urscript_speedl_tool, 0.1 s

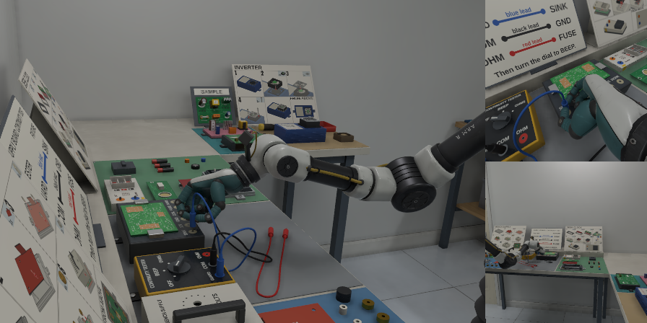R -80 411 900, -29 72 -63, -91 0 42, 2, tips 18 34 106, 18 57 108, 7 44 63, -10 43 57, -22 42 51. Base. Camera 1328, 2 29 96, 100 -6 0

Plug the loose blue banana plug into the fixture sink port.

speedl(in_tool([-0.006, -0.008, -0.001, 0.00, 0.00, 0.00]), a=5)
rq_move(255)
set_thumb([0.000, 0.000, 0.000])
set_index([0.000, 0.000, 0.000])
set_middle([0.000, 0.000, 0.000])
set_ring([0.000, 0.000, 0.000])
set_little([0.000, 0.000, 0.000])
set_base([0.000, 0.000, 0.00])
